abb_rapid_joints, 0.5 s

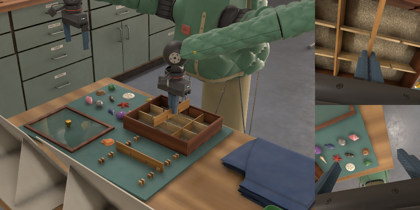R joints 109 36 -90 103 -73 97 -112, 735 -84 248, 0 0 -100, 0 -100 0, 110. L joints -40 122 37 122 104 -70 -122, 643 349 88, 5 0 -100, 12 -99 0, 3. Torso joints 468. Base. Camera 1596 1264 822, -61 -63 -48, -72 69 0
T_ROB_R: MoveAbsJ [108.8,35.9,-89.7,102.5,-73.0,97.5,-112.2], vmax, fine, tool0;
T_ROB_R: g_MoveTo 110.0;
T_ROB_L: MoveAbsJ [-40.4,121.9,37.5,122.5,104.0,-69.6,-122.1], vmax, fine, tool0;
T_ROB_L: g_MoveTo 3.2;
Set_torso [468.5];
Set_base [0.0,0.0,0.0];

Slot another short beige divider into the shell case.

T_ROB_L: MoveAbsJ [-41.1,122.4,37.4,121.8,105.5,-70.1,-122.9], vmax, fine, tool0;
T_ROB_L: g_MoveTo 0.0;
